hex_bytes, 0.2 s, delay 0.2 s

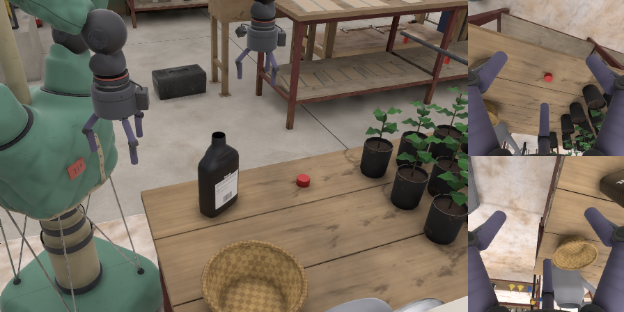R -221 475 714, 0 100 0, 42 0 91, 102. L 82 485 1107, 0 100 0, 42 0 91, 102. Camera 1494, 1 56 83, 100 -2 0

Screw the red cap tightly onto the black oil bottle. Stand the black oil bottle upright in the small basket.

8057FB8E78008008000018048078DF800800800000
